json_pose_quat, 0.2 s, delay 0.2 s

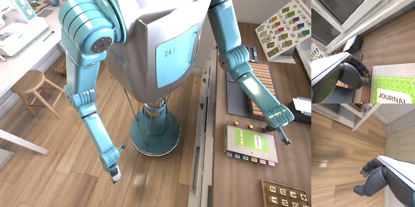R 145 -444 619, -51 -20 -84, 86 -24 -46, 40, tips 15 19 125, 21 74 125, 4 75 126. L 553 238 810, 0 0 -100, -31 -95 0, 12, tips 15 -33 124, 24 -59 125, 6 -61 125. Base. Camera 396 -347 1464, -41 37 -84, 67 74 0
{"right": {"position": [0.145, -0.444, 0.619], "rotation": [0.087, -0.737, -0.612, 0.272], "gripper": 0.040, "thumb": [0.015, 0.019, 0.125], "index": [0.021, 0.074, 0.125], "middle": [0.004, 0.075, 0.126]}, "left": {"position": [0.553, 0.238, 0.810], "rotation": [0.000, 0.987, -0.158, -0.001], "gripper": 0.012, "thumb": [0.015, -0.033, 0.124], "index": [0.024, -0.059, 0.125], "middle": [0.006, -0.061, 0.125]}, "base": [0.000, 0.000, 0.000]}

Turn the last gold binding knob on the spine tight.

{"right": {"position": [0.144, -0.444, 0.619], "gripper": 0.041, "index": [0.021, 0.074, 0.126]}, "left": {"position": [0.551, 0.238, 0.810], "rotation": [-0.001, 0.854, -0.520, -0.001], "gripper": 0.000, "thumb": [0.015, -0.041, 0.122], "index": [0.023, -0.055, 0.124], "middle": [0.006, -0.056, 0.124]}}
